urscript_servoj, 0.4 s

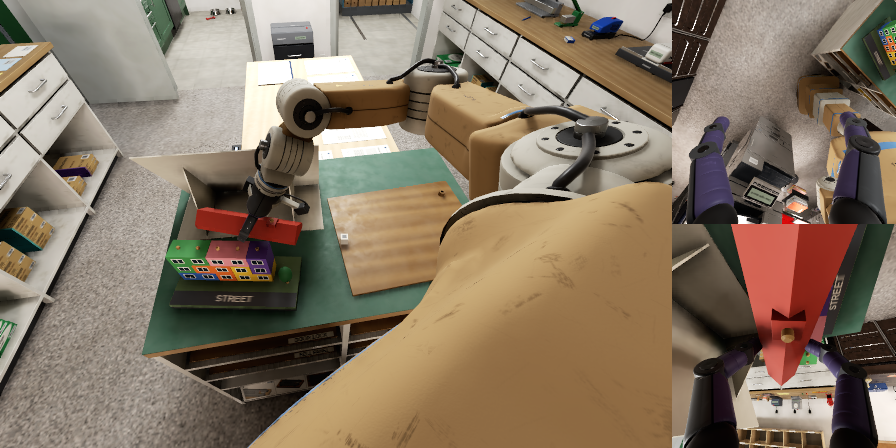R joints 69 48 -75 108 -65 -26 20, 461 -237 179, 43 24 -87, -48 88 0, 48, tips 0 -33 146, 0 32 147. L joints 150 0 146 45 -44 115 -161, 383 426 629, 0 0 -100, 0 -100 0, 126, tips 0 75 146, 0 -74 147. Torso joints 658. Base. Head -50 51. Camera 65 -59 662, 40 -48 -78, -76 -65 0
servoj([1.2043, 0.8457, -1.3046, 1.8913, -1.1416, -0.4532, 0.3552]) # right
rq_move(158) # right
set_thumb([0.000, -0.033, 0.146]) # right
set_index([0.000, 0.032, 0.147]) # right
servoj([2.6098, 0.0032, 2.5443, 0.7910, -0.7602, 1.9991, -2.8137]) # left
rq_move(0) # left
set_thumb([0.000, 0.075, 0.146]) # left
set_index([0.000, -0.074, 0.147]) # left
set_torso([0.658])
set_base([0.000, 0.000, 0.0000])
set_head([-0.8696, 0.8893])

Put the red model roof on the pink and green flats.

servoj([1.2494, 0.6546, -1.3238, 1.4928, -1.0544, -0.2921, -0.0208]) # right
rq_move(188) # right
set_thumb([0.000, -0.016, 0.142]) # right
set_index([0.000, 0.007, 0.140]) # right
servoj([2.6129, 0.0024, 2.5437, 0.7957, -0.7611, 1.9984, -2.8159]) # left
set_base([0.000, 0.000, -0.0003])
